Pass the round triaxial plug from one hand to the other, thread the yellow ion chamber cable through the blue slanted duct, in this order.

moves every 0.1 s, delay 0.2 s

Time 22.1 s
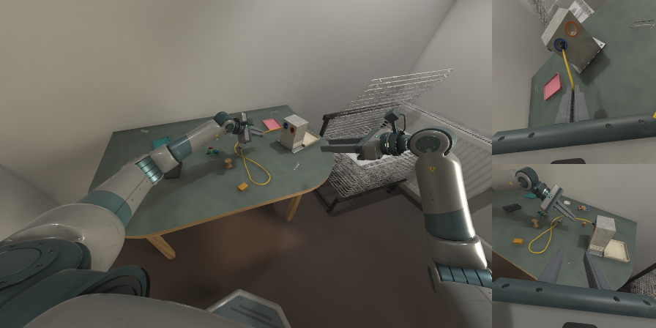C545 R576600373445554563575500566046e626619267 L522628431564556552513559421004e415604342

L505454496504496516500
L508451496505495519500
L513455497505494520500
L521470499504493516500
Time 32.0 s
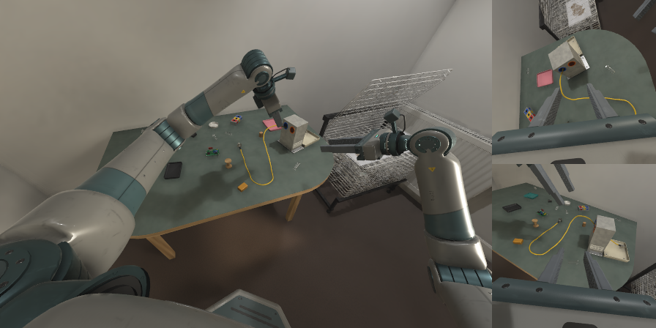C545 R575600373445554563575500566046e626619267 L532590404537581546531536412060e437578356

hold
hold
hold
hold
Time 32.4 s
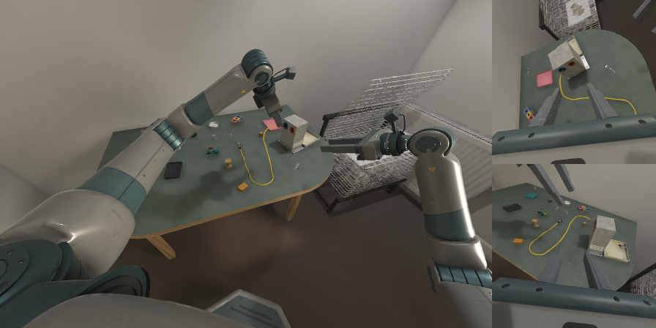C545 R575600373445554563575500566046e626619267 L532590404537581546531536412060e437578356

hold
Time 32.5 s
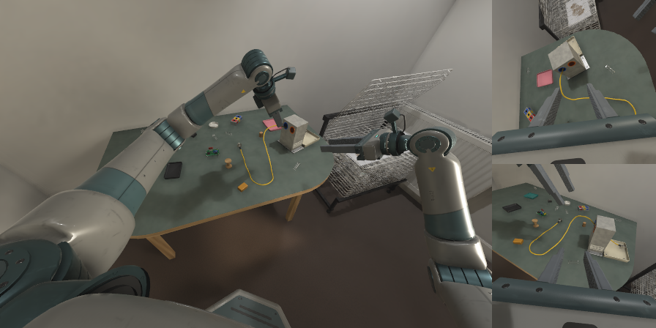C545 R575600373445554563575500566046e626619267 L532590404537581546531536412060e437578356

hold
hold
L499499499
done
